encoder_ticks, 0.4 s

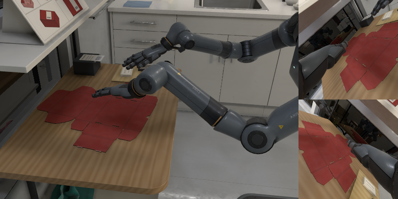R joints 30 41 -21 101 37 -63 18, 683 -221 899, 20 6 -98, 93 29 20, 28, tips 61 101 75, 33 139 101, 6 152 102, -22 143 98. L joints 43 11 -11 80 26 -68 -5, 736 92 900, 19 -10 -98, -85 48 -21, 26, tips 57 -103 74, 33 -139 101, 6 -153 102, -22 -145 97. Torso joints 586. Base. Camera 529 997 1487, 10 -85 -51, -99 -12 1
2390,2514,1806,3194,2473,1329,2247,28,61,101,75,33,139,101,6,152,102,-22,143,98,2534,2169,1918,2958,2348,1273,1991,26,57,-103,74,33,-139,101,6,-153,102,-22,-145,97,586,0,0,2048

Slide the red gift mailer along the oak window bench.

2341,2482,1775,3141,2427,1420,2233,27,59,102,74,33,143,96,6,153,101,-22,144,97,2489,2187,1860,2911,2365,1381,1993,26,57,-103,74,33,-141,97,6,-153,101,-22,-144,97,586,0,0,2048
